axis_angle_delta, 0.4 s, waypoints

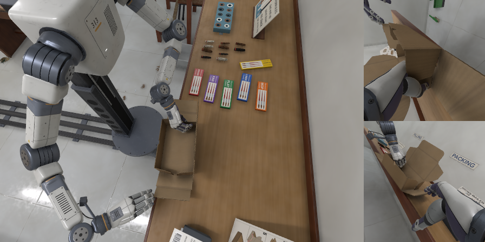R 326 -511 872, 39 36 -85, 63 57 53, 96, tips 15 -9 124, 21 102 125, 4 101 125, -13 101 121, -28 102 104. L 445 -132 830, 75 16 -65, -4 98 20, 0, tips 16 -44 122, 20 -57 125, 4 -55 125, -12 -51 120, -27 -53 109. Base. Camera 518 -500 1676, -11 41 -90, 98 20 -3

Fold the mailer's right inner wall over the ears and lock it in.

right position: -0.2 0.1 0.0; rotation: 0.23 -0.41 0.88 0.8; gripper: 9.6; thumb: 0.0 0.0 0.0; index: 0.0 0.0 0.0; middle: 0.0 0.2 0.0; ring: 0.1 0.2 0.0; little: 0.0 0.1 0.0
left position: -0.1 -0.1 -0.2; rotation: 0.00 0.01 -1.00 0.5; thumb: 0.2 -2.5 -1.3; index: 0.0 2.2 -1.2; middle: 0.0 0.2 -0.1; ring: 0.0 0.0 0.0; little: 0.0 0.0 0.0
base: 0.0 0.0 0.0
